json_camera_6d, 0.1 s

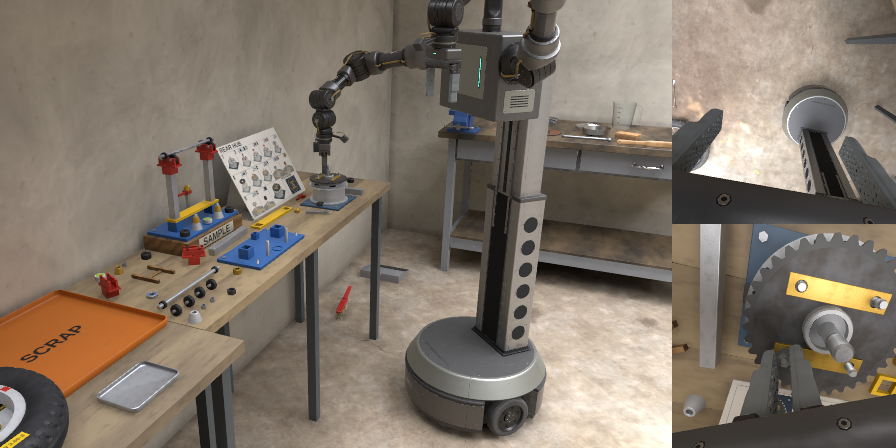R -47 -222 2480, 0 94 35, 3 35 -94, 12. L 280 -346 1618, 0 94 35, -35 -33 88, 110. Base. Camera 785, 0 -94 -35
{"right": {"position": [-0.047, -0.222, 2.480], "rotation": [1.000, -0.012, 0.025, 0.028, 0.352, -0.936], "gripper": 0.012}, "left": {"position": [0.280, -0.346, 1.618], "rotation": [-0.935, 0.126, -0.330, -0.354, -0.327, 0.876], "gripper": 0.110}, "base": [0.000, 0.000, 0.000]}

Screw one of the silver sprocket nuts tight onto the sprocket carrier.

{"right": {"position": [-0.047, -0.222, 2.480], "rotation": [0.884, 0.162, -0.439, -0.468, 0.313, -0.826], "gripper": 0.000}, "left": {"position": [0.280, -0.346, 1.618], "rotation": [-0.935, 0.127, -0.330, -0.354, -0.327, 0.876], "gripper": 0.110}, "base": [0.000, 0.000, 0.000]}
